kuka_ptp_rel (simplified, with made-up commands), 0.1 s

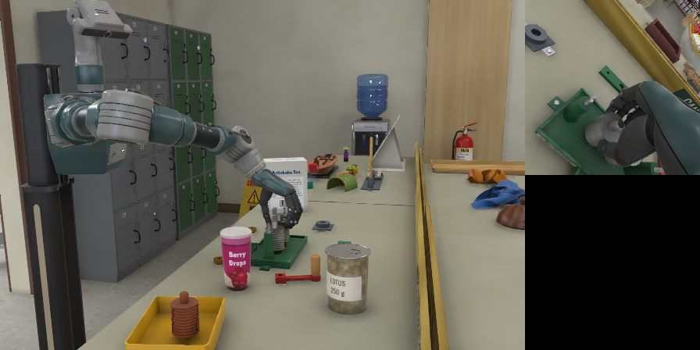R joints 99 50 -111 110 53 -61 74, 576 -155 74, 1 -3 -100, 100 -1 1, 37, tips 14 21 124, 22 73 126, 4 73 126, -12 65 122, -28 66 109. Torso joints 597. Camera 632 -1359 414, -8 98 -18, 100 8 -2

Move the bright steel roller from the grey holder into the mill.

PTP_REL {A1 -0.10, A2 -0.08, A3 -0.23, A4 -0.04, A5 -0.26, A6 0.19, A7 0.26}
GRIP(22.2)
